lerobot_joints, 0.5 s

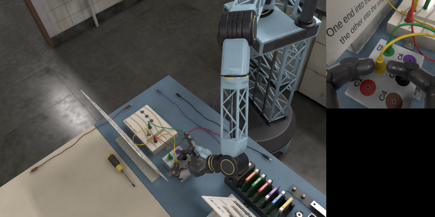R joints -48 71 10 72 109 -77 54, 691 480 62, 60 -61 -52, -72 -70 -1, 16, tips 0 -20 159, 30 123 158, 0 19 160, -30 122 160. Torso joints 577. Base. Camera 817 1086 1157, -12 -63 -77, -93 34 -13
{"j1.pos": -48.3, "j2.pos": 70.6, "j3.pos": 10.3, "j4.pos": 72.4, "j5.pos": 108.7, "j6.pos": -76.7, "j7.pos": 53.8, "grip.pos": 10, "thumb_x.pos": 0.0, "thumb_y.pos": -20.4, "thumb_z.pos": 158.5, "index_x.pos": 30.3, "index_y.pos": 123.1, "index_z.pos": 158.4, "middle_x.pos": 0.0, "middle_y.pos": 18.5, "middle_z.pos": 159.8, "ring_x.pos": -30.3, "ring_y.pos": 121.7, "ring_z.pos": 159.8, "t1.pos": 577.2, "forward.pos": 0.0, "left.pos": 0.0, "turn_left.pos": 0.0}

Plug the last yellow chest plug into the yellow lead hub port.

{"j1.pos": -46.6, "j2.pos": 69.3, "j3.pos": 11.6, "j4.pos": 73.6, "j5.pos": 109.4, "j6.pos": -74.4, "j7.pos": 53.0, "grip.pos": 12, "thumb_x.pos": 0.0, "thumb_y.pos": -21.6, "thumb_z.pos": 157.5, "index_x.pos": 30.3, "index_y.pos": 125.2, "index_z.pos": 156.7, "middle_x.pos": 0.0, "middle_y.pos": 20.0, "middle_z.pos": 160.0, "ring_x.pos": -30.3, "ring_y.pos": 125.9, "ring_z.pos": 155.6, "t1.pos": 577.4, "forward.pos": 0.0, "left.pos": 0.0, "turn_left.pos": 0.0}
